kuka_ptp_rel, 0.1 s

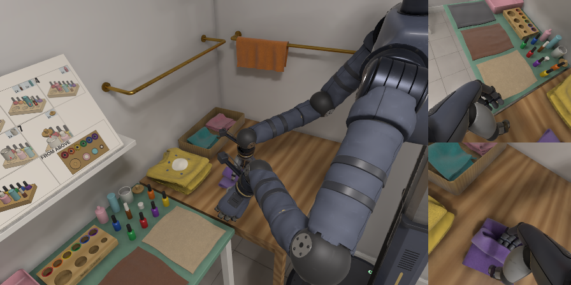R joints 31 -2 -58 63 8 -88 149, 510 9 44, 23 38 -89, -1 -92 -39, 42, tips 15 19 125, 20 76 125, 4 76 125, -12 77 120, -28 76 109. L joints 11 58 -50 120 18 -63 152, 435 238 152, 41 -59 -69, -28 -80 52, 31, tips 15 -24 124, 21 -69 125, 4 -70 125, -13 -70 121, -28 -72 109. Torso joints 888. Base. Camera 99 824 858, 43 -70 -58, -88 -47 -8

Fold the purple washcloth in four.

R: PTP_REL {A1 0.51, A2 0.06, A3 -0.80, A4 -0.08, A5 0.76, A6 -0.04, A7 0.52}
R: GRIP(43.0)
L: PTP_REL {A1 0.00, A2 0.07, A3 0.03, A4 0.06, A5 0.05, A6 0.00, A7 0.01}
L: GRIP(30.5)
